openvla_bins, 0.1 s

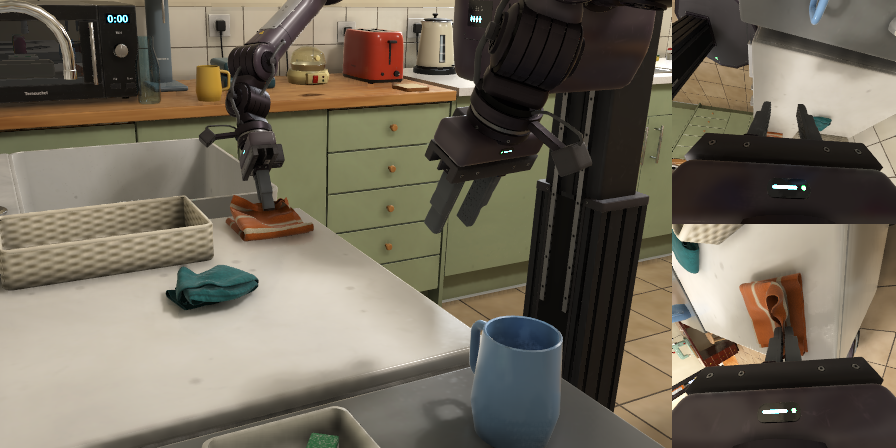R -123 -34 1269, 20 93 -30, -29 35 89, 3. L 126 -8 768, -26 73 63, -83 16 -53, 37. Base. Camera 1258, 2 -95 -32

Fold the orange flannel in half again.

128 128 129 128 128 128 51 128 128 128 128 128 128 85 128 128 128
